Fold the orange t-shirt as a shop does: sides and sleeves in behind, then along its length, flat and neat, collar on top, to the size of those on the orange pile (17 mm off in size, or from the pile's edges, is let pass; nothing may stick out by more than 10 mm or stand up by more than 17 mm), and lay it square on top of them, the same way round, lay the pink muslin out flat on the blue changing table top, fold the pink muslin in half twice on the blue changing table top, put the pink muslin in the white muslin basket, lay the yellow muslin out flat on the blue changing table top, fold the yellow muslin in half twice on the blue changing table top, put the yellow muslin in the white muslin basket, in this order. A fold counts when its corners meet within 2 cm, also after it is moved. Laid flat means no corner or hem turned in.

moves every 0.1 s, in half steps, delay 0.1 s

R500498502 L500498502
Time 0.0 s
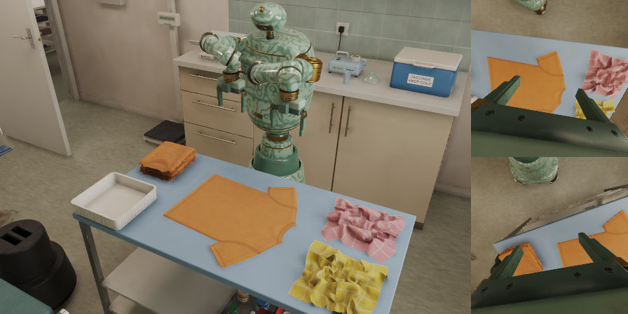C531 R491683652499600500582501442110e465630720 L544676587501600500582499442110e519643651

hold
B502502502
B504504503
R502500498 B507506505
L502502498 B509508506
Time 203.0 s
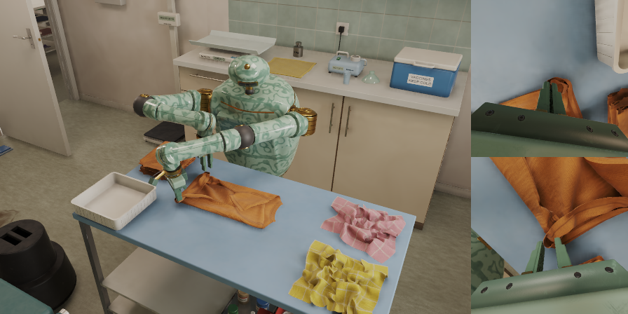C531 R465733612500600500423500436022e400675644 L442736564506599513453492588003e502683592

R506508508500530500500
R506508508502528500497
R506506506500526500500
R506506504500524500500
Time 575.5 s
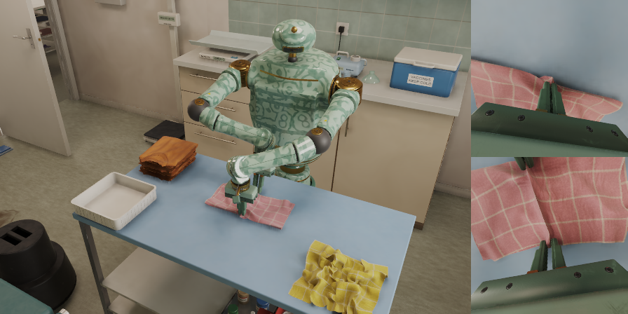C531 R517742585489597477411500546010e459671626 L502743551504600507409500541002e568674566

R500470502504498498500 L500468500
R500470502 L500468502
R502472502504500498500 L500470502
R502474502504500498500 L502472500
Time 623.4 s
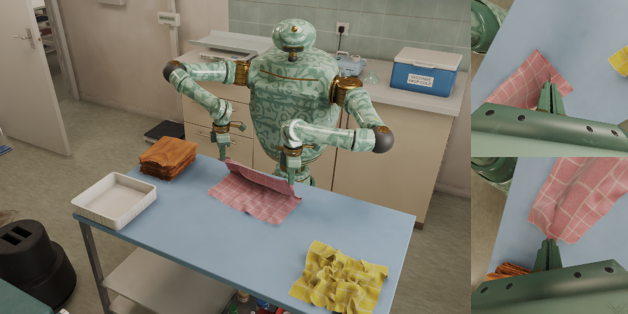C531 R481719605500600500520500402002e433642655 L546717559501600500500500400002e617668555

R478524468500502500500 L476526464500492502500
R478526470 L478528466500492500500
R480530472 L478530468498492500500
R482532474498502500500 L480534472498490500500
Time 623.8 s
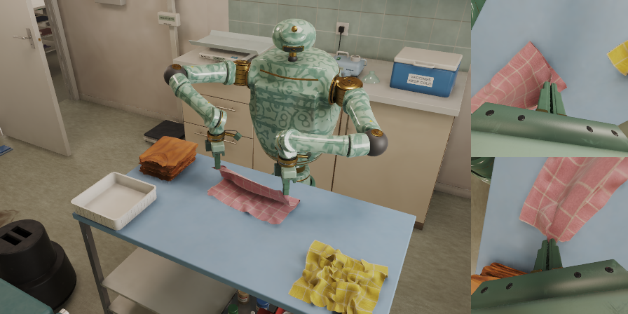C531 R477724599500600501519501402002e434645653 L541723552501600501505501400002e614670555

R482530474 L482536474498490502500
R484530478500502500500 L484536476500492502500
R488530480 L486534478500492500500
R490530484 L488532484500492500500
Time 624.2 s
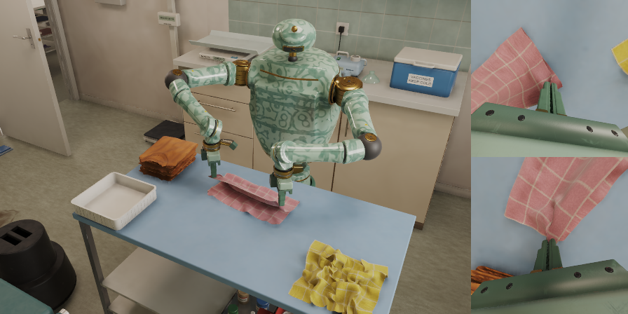C531 R473732593500600500518500402002e435650650 L537732546500600501512501401002e608675556

R490530488 L490532486498492500500
R490528490 L492530488498492500500
R492526492 L494528490500494500500
R494522494 L496524494500494500500
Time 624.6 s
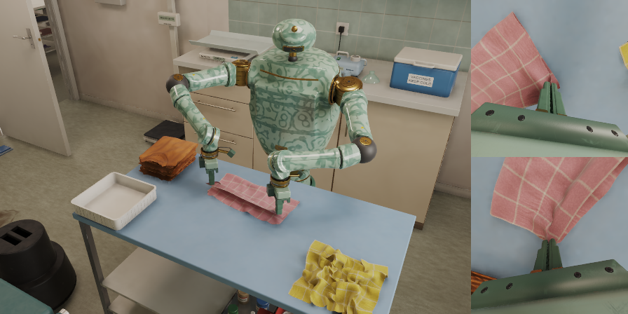C531 R471738591500600500518500402002e436653648 L535738544500600500517500401002e606678557

R496518494 L496520496
R498512498 L498512498
L500504500500498500500
hold
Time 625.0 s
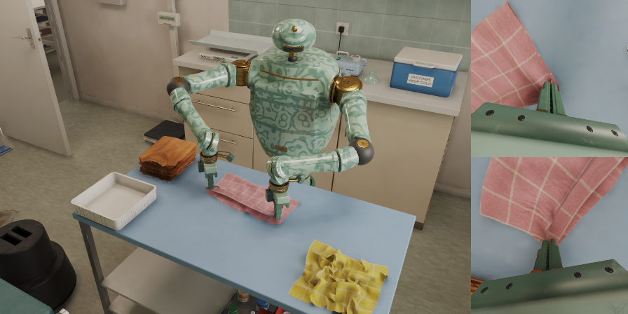C531 R470741590500600500518500402002e436656647 L534741543500600500519500402002e605681558

hold
R500504498 L498504496498500502500
R500508494 L494510492
R502512492 L494512494
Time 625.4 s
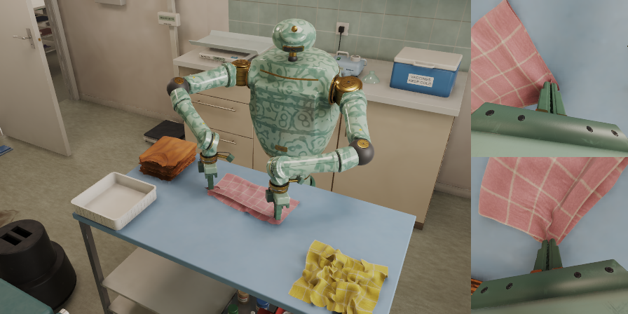C531 R470742590500600500518500402002e436656647 L534742542500600500520500402002e605681558

R502510494 L496510496
R500508498 L498506498
R502504500500500500512 L500504500500500500514
R502502500 L502502496
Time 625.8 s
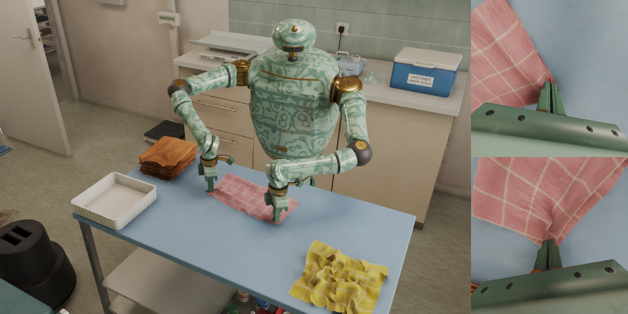C531 R470744588500600500518500402007e437658645 L533744541500600500520500402016e603682558

R502500500500500500521 L502500488500500500518
L504498482
R500498500500500500512 L504498480
L504498480
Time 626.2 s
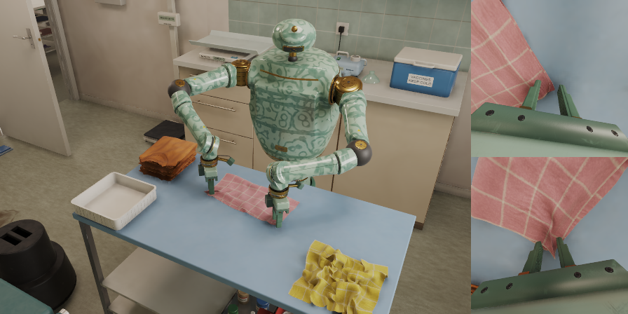C531 R470744588500600500518500402040e438658645 L534745538500600500520500402034e603682558

L504498480
R500496502 L504498480
R500492502 L504498480500500500503
R500488502 L502496484
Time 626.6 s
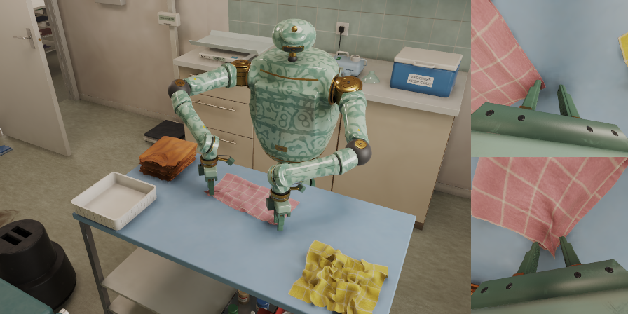C531 R470744588500600500518500402040e438658645 L535744534500600500519500402034e602681558

R502484500 L502494486
R502480500 L504486488
R500478502 L504476490
R500476502 L502466494
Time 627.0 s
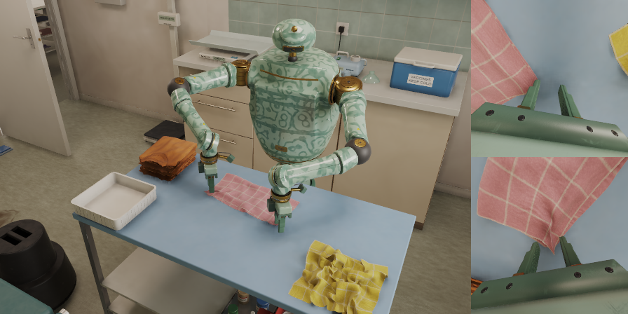C531 R471741588500600500518500402040e437656646 L535742531500600500520500402037e602680558

R500476502 L500464500
R500486502 L500478502
R500494500
hold
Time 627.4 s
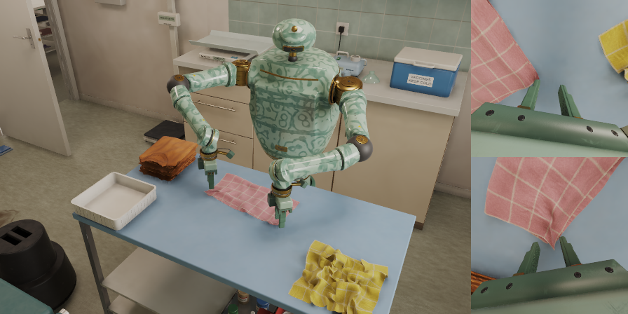C531 R470737588500600500518500402040e437654646 L535737530500600500520500402037e602677557

hold
R510486508498514502500 L498488508500514500500
R520474516498530502500 L494476514500528500503
R524472518498536500500 L492474514498536500500
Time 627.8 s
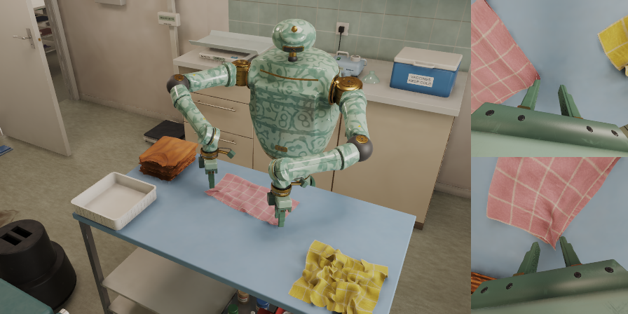C531 R472735589499600500511500401040e437653647 L535736531500600500513500401040e602676557

R524478516500536498500 L490478514500536500500
R522486514500536498500 L490484514500536500500
R522490514500536500500 L488486514500534500500
R524494514500536500500 L488492516500534500500
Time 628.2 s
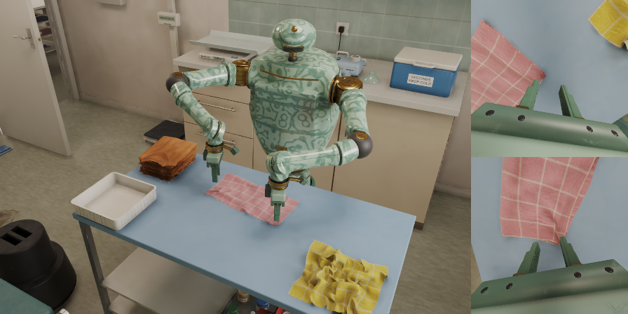C531 R476731592500600499484499401040e436652648 L532731534500600500486500401040e602673556

R524496514498536500500 L488494516500536500500
R524496512498534500500 L488494514500536500500
R524496512498534500500 L488494516500534500500
R524496512498536498500 L488496516500536500500
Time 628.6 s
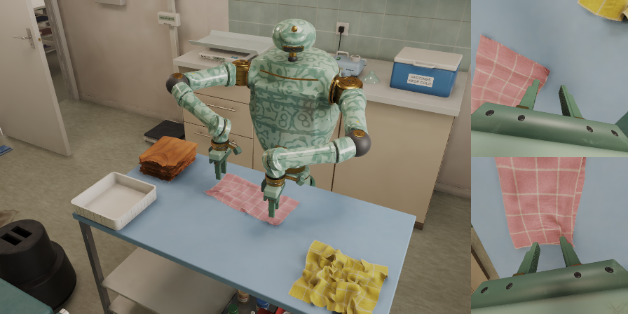C531 R481730595499600498459498409040e436652648 L530730537500600500461500408040e600671556

R524498510498536498500 L488496516500536502500
R524498510498536500500 L488496516500534502500
R526498510498536500500 L488498516500534500500
R526496510498536500500 L486498516500536500500
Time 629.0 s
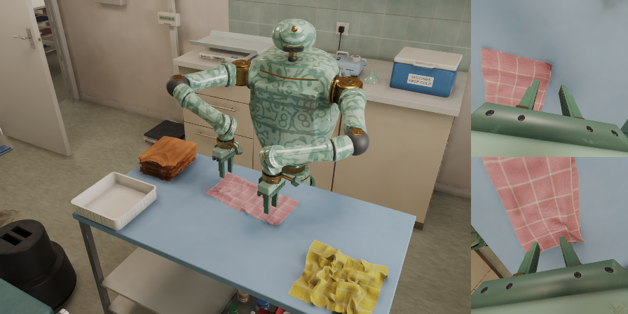C531 R486730597499600497436497423040e436654647 L527730540500600500439500421040e598669556

R526498508498536500500 L486496516500536500500
R524498506500534500500 L486496516500534500500
R524498506500534498500 L486498518500534500500
R526498506498536498500 L484498518500534500500
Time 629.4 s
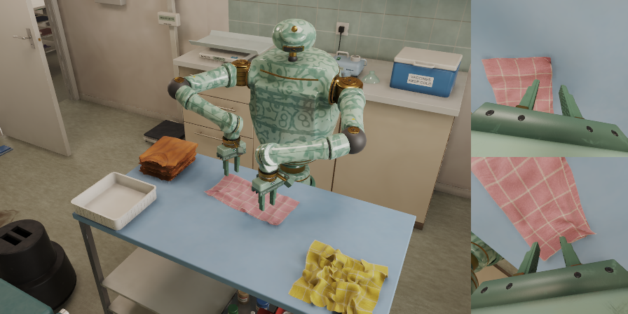C531 R492729599498600496416496445040e438657645 L524729544500600500418500443040e595668556

R526498506498536500500 L484498518498534500500
R526500506498536500500 L484498518498536500500
R526500504498536500500 L482498518500536500500
R526500502498534500500 L482498518502534500500
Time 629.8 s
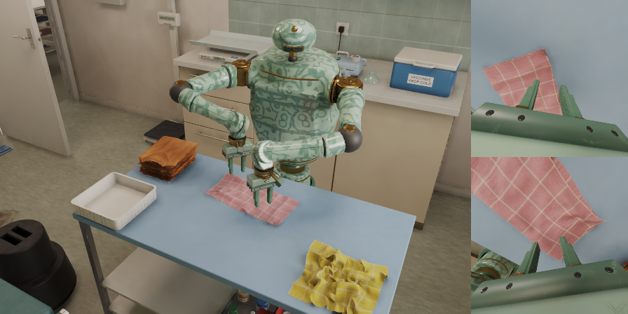C531 R497729600497600495406496467040e440658643 L520729547500600499407500463040e592667556

R528500502498534500500 L480500520502534500500
R530502500496536498500 L478502520500536502500
R530502498496536498500 L476502522500536502500
R532504496496536498500 L476502522502534500500
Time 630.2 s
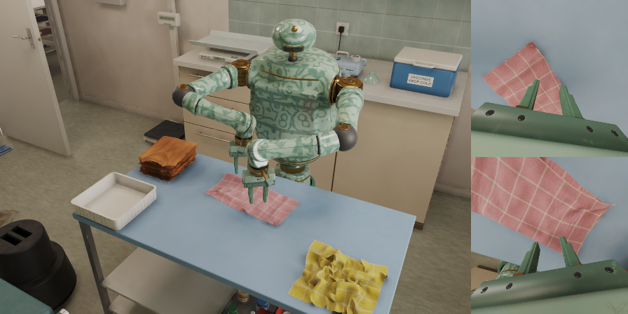C531 R503730599497600493400496492040e443661639 L516730551500600500401500488040e588666557

R534506494496536500500 L474504522502534500500
R532508494498534500500 L474508522502534500500
R532510494498534498500 L472510524502536500500
R534512492496536498500 L472512524500536500500
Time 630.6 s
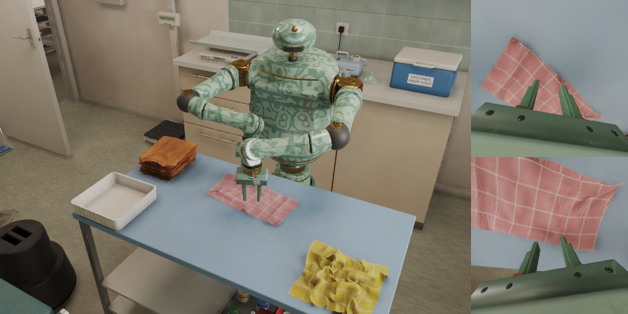C531 R510731598495600493402497518040e447665634 L510731556501600502401500514040e582665559

R534514490496536498500 L472512524500536500500
R532514490496536500500 L474514524502534500500
R532518490496534500500 L474520522502534500500
R530536490496530500500 L474536522500530500500
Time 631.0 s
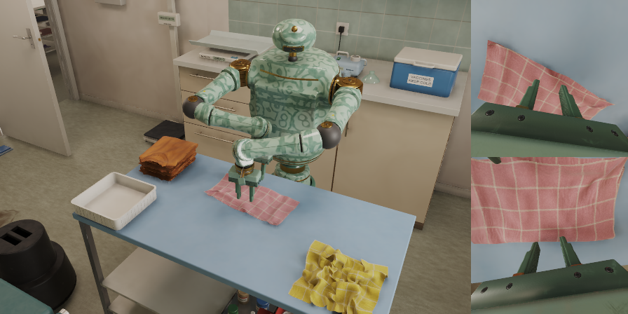C531 R517734596494599491410498544040e453670630 L504734561502600503408500539040e575666561

R526550492494524500500 L476548520500524502500
R516536496496514500500 L484534514500514502500
R506510498
hold
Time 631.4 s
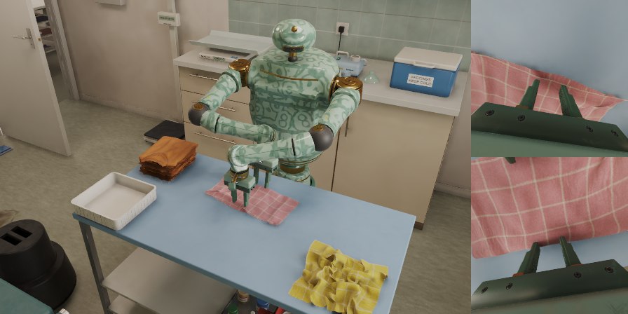C531 R521742594493599490418500557040e459677628 L500742564502600503415500552040e570670565

L502500500
R500500500 L500502500500500500500
R500506500500500498500 L502508498500506500500
R502512498502500496500 L502512498500510500500
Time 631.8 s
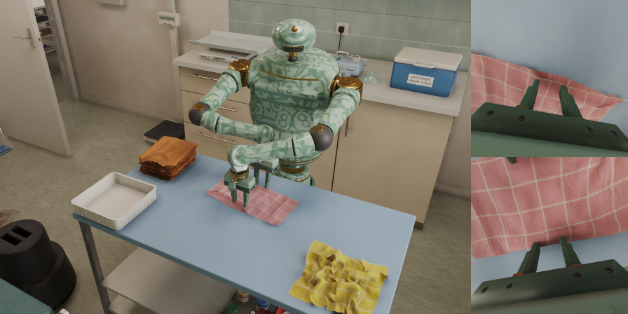C531 R522742594493599490418500557040e459677628 L500742564502600503415500553040e570671565

R502512498 L502514498500508500500
R500510498 L502512500
R500508502 L502508500
hold
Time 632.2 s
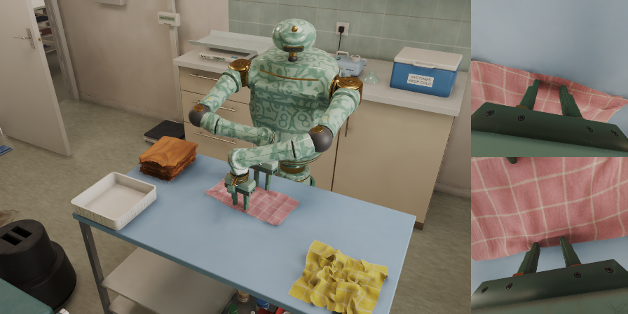C531 R522745594495599491418501557040e459679629 L501745563502600503418500557040e570672566

hold
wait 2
R500502500 L500502500
R500504500 L500504502
R500504500 L500504502
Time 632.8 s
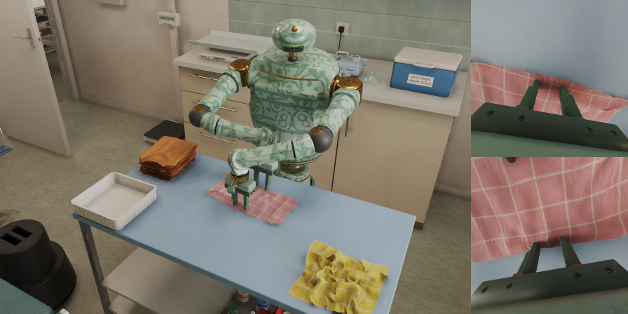C531 R522745594494599491418501557040e459679629 L500745563502600503418500557040e569672566

R500504500 L500504502
R500504500 L500506500
R500504500
L500506502
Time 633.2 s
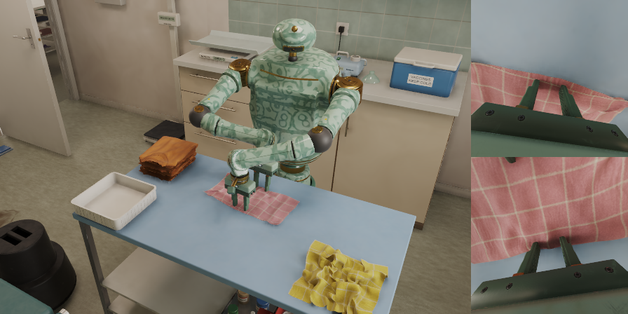C531 R522746594494599491418501557040e459680629 L500746563502600502418500557040e569673566

hold
hold
L500506500502500500500
R500506500 L498506498
L498506496504500500500
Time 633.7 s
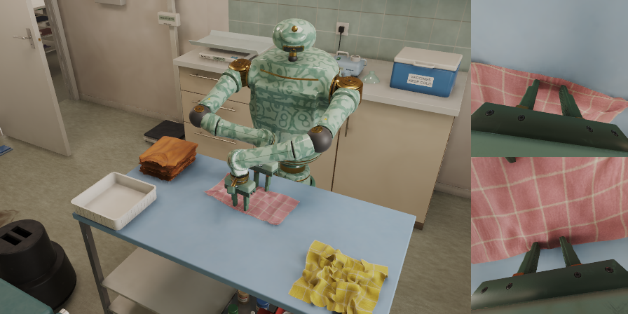C531 R522746594494599491417500556040e459680629 L500746563502600503418500557040e569673566

R500504500 L496506494
L496506494502500500500
L498504496506500496500
L498504498510500494500
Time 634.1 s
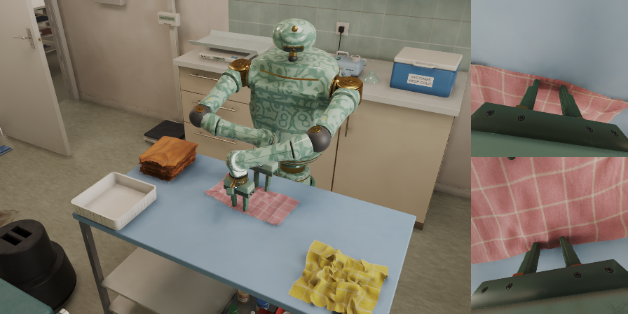C531 R522746594494599491417500556040e460680629 L500746563503600504418500557040e568673567

R500506500 L498506498512500494500
L500506500512502494500
R500504500 L500506500514502492500
L500506500512500494500
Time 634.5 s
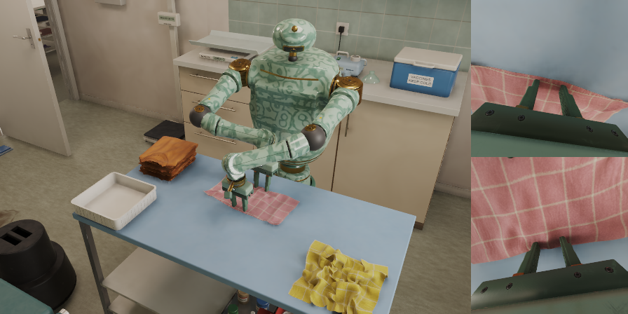C531 R522746594494599491417500556040e460680629 L500746562509599512418500557040e564673569

hold
R500506500 L500506500
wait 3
R500504500500502500500
L500506500500500500500
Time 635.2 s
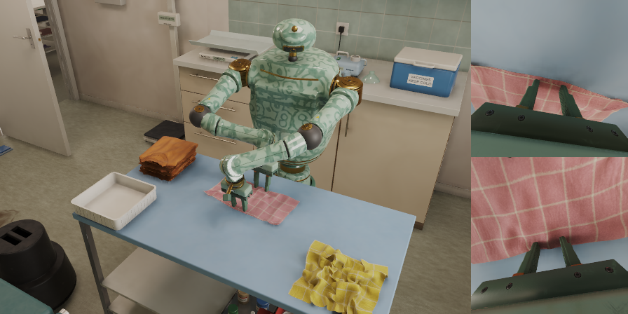C531 R522746594494599491417500556040e460680628 L500746562511598516418500557040e561673571

R500506500502500500500
hold
R500504500 L500506500500502500500
hold
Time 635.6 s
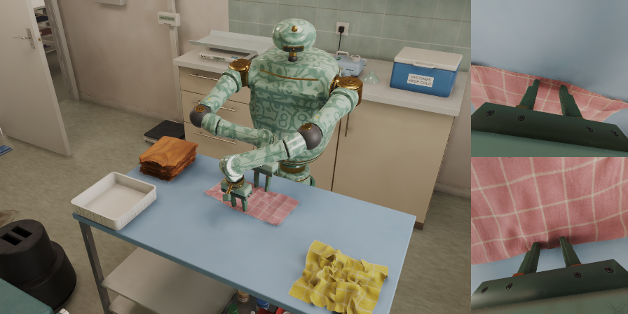C531 R522746594493599492418499557040e460680628 L500746562512598516418501557040e561673572

hold
hold
R500506500500500500494 L500506500500500500494
hold
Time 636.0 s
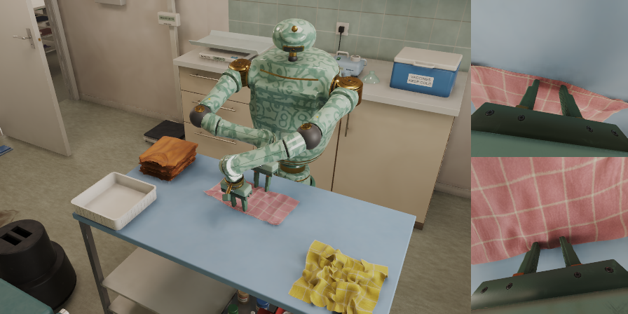C531 R522746594493599492418499557040e460680628 L500746562512598516418501557040e561673572

hold
hold
R500504500500500500495 L500506500502500502495
hold
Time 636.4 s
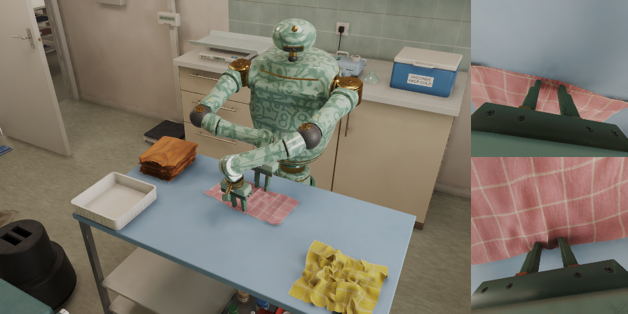C531 R522746594493599492418499557030e460680628 L500746562512598515418501557030e560673572

R500506500
L500508502500500500500
R500506500500500500494 L500506502500500500495
hold
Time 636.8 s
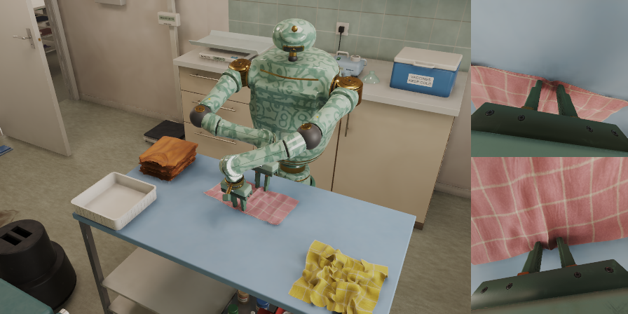C531 R522746594493599492418499557024e460680628 L500746562512598516418501557025e561673572

hold
hold
R498504502
hold
L500508502
hold
hold
L500506502500500500505
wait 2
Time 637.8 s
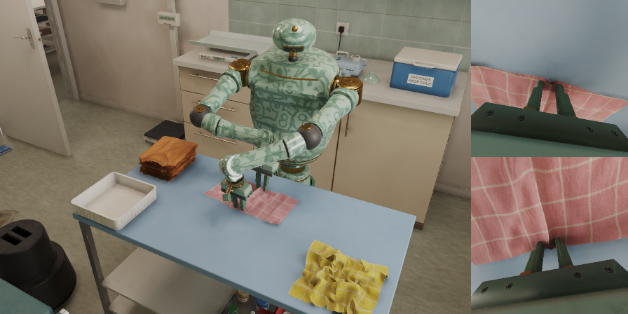C531 R522746594493599491417499556024e460680628 L500746562512598515417501556025e561673572

hold
L500506500502500500505
hold
L502504500500502500505
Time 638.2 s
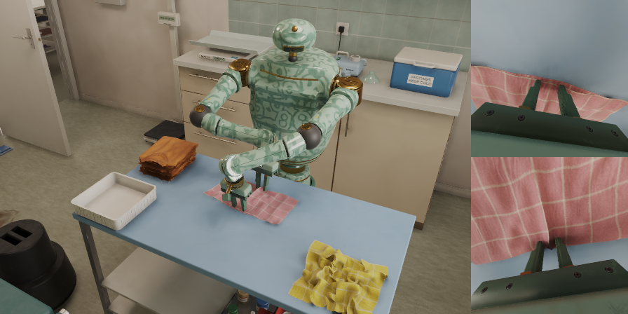C531 R522746594493599491417499556024e460680628 L500746562512598516417501556035e560673572

L502506500
hold
hold
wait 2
L502496498
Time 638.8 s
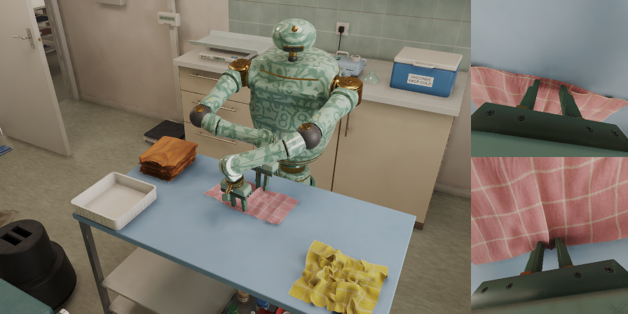C531 R522746594493599491417500556024e460680628 L500746563512598516418501557040e560673572

L502492498
L500492496504504500500
L498496496506510498500
L498502498
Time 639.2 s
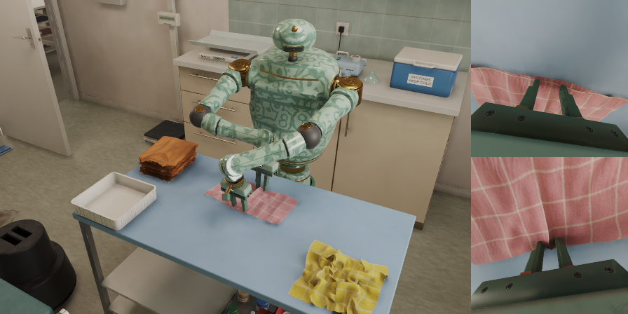C531 R522746594493599491417499556024e460680628 L500745562513598517420500560040e559672573

L498506500502502500500
R500506500
hold
hold
L502502500
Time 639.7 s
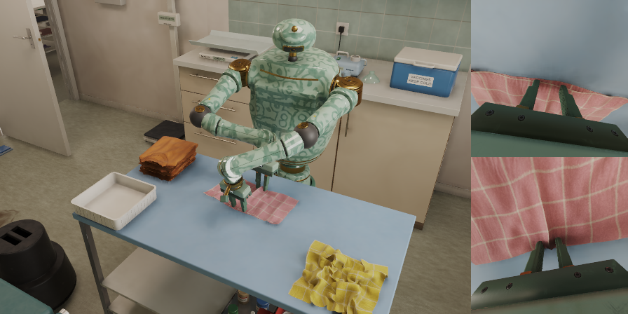C531 R522746594493599492417499556024e460680628 L499745562513597518420500561040e558673574

L502504500
L502506502
L502506502
L502508502
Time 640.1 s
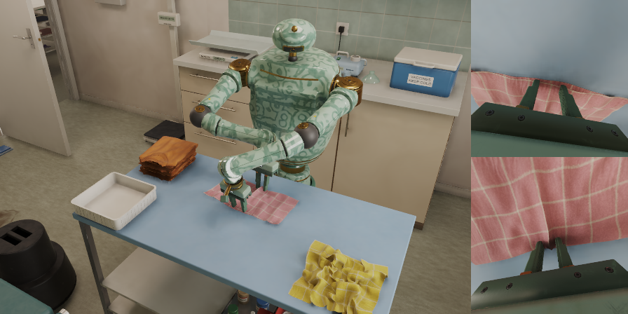C531 R522746594493599491417499556024e460680628 L500746562513597518421500561040e558673573

hold
L502506502
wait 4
L500506502500500498500
hold
hold
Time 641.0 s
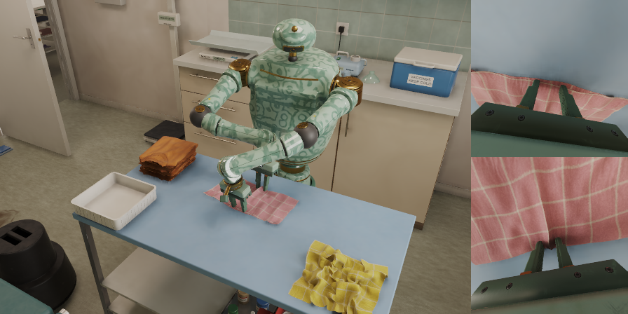C531 R522746594493599492417499556024e460680628 L499746562514597517421501561040e558673574

hold
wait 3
L502506502500500500495
hold
hold
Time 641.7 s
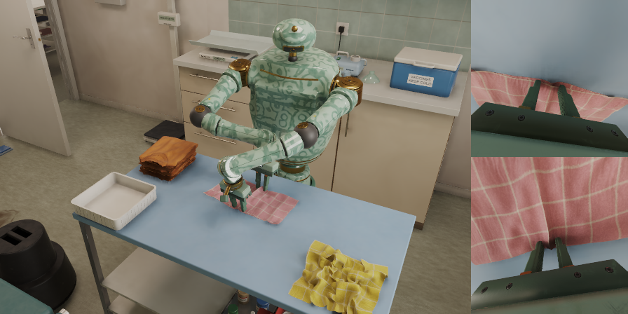C531 R522746594493599491417499556024e460680628 L499746562514598517421501561035e558673574

hold
L502506500502500500494
hold
hold
hold
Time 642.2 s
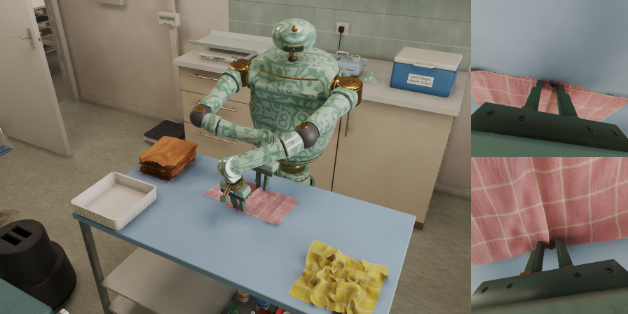C531 R522746594493599491417499556024e460680628 L500746562514597518421500561029e558673574

L502506500500500498496
hold
L500506502500500500500
hold
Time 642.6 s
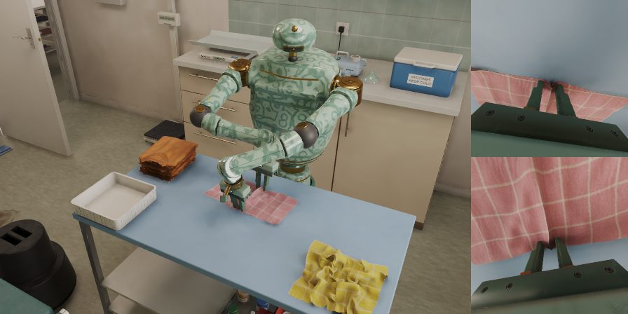C531 R522746594493599491417499556024e460680628 L500746562514597518421501561025e558673574

hold
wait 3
R498506500500502500495 L502506500500500500494
hold
R500504502
